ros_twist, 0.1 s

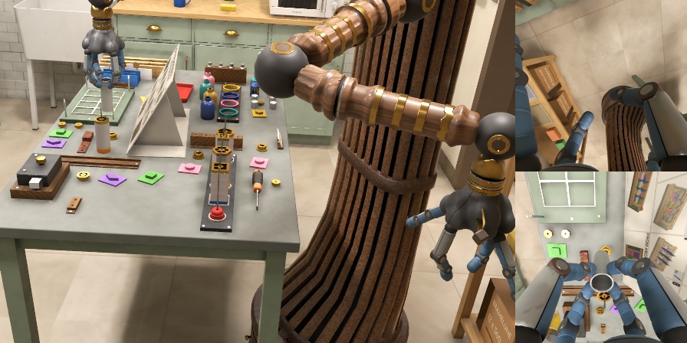R 721 -454 200, 1 -1 -100, -41 91 -1, 32, tips 0 -25 179, 27 0 179, 0 27 179, -25 0 179. L 208 737 209, 0 0 -100, 99 11 0, 45, tips 0 33 179, 145 0 158, 0 -32 179, -146 0 158. Base. Camera 928 1402 872, -34 -81 -48, -93 35 6

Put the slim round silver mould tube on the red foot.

right_twist: {linear: {x: -0.064, y: 0.199, z: 0.125}, angular: {x: 0.00, y: 0.00, z: 0.00}}
right_gripper: {position: 0.017}
right_thumb: {thumb_x: 0.000, thumb_y: 0.000, thumb_z: 0.000}
right_index: {index_x: 0.000, index_y: 0.000, index_z: 0.000}
right_middle: {middle_x: 0.000, middle_y: 0.000, middle_z: 0.000}
right_ring: {ring_x: 0.000, ring_y: 0.000, ring_z: 0.000}
left_twist: {linear: {x: 0.000, y: 0.000, z: 0.000}, angular: {x: 0.00, y: 0.00, z: 0.00}}
left_gripper: {position: 0.045}
left_thumb: {thumb_x: 0.000, thumb_y: 0.000, thumb_z: 0.000}
left_index: {index_x: 0.000, index_y: 0.000, index_z: 0.000}
left_middle: {middle_x: 0.000, middle_y: 0.000, middle_z: 0.000}
left_ring: {ring_x: 0.000, ring_y: 0.000, ring_z: 0.000}
cmd_vel: {linear: {x: 0.000, y: 0.000}, angular: {z: 0.00}}
